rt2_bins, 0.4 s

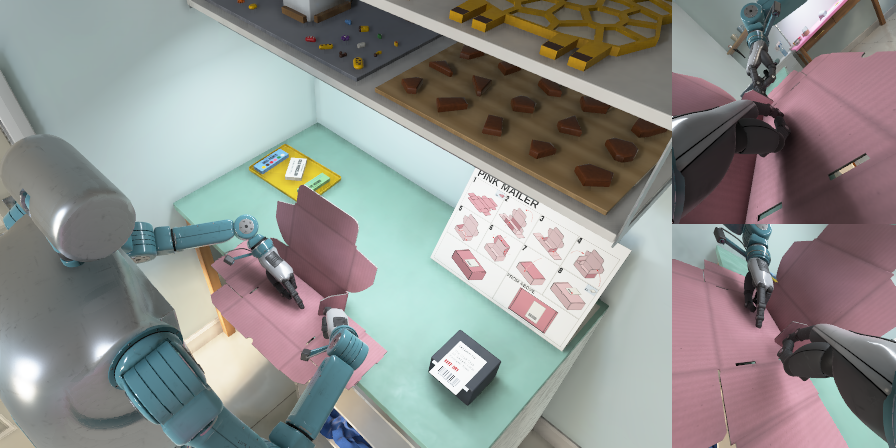R 447 -153 824, 0 25 -97, 71 69 17, 0, tips 32 78 94, 29 109 122, 5 41 64. L 466 39 789, 3 -28 -96, -12 95 -28, 0, tips 32 -78 94, 29 -115 119, 5 -40 64. Base. Camera 4 -687 1962, 46 51 -73, 73 -69 -3

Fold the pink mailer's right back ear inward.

0 145 150 123 120 120 126 255 128 128 128 128 128 128 128 128 128 128 128 128 128 128 128 255 128 128 128 128 131 129 128 128 128 128 128 128
